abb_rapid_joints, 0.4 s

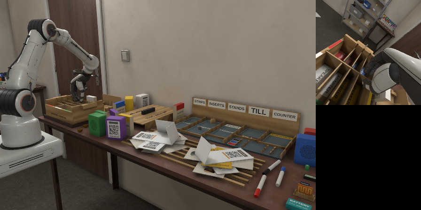R joints -22 28 92 29 62 -112, 572 359 104, 1 3 -100, -1 100 3, 19, tips 22 48 175, 34 89 177, 9 88 177, -14 57 92, -30 56 84. Torso joints 472. Base. Camera -315 -1089 470, 74 63 -25, 64 -77 -2
MoveAbsJ [-22.3,27.9,92.4,29.2,62.2,-111.9], vmax, fine, tool0;
g_MoveTo 18.8;
Set_thumb [21.7,48.4,175.2];
Set_index [33.5,88.6,177.2];
Set_middle [8.8,88.5,176.7];
Set_ring [-13.9,57.2,92.5];
Set_little [-30.0,55.7,83.6];
Set_torso [471.6];
Set_base [0.0,0.0,0.0];

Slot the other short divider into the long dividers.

MoveAbsJ [-22.3,27.4,91.5,28.0,63.5,-110.9], vmax, fine, tool0;
g_MoveTo 17.0;
Set_thumb [21.9,49.9,175.4];
Set_index [32.9,87.0,177.9];
Set_middle [9.1,87.5,178.2];
Set_ring [-13.9,56.9,93.9];
Set_little [-30.0,55.6,84.8];
Set_base [0.0,-0.2,0.0];
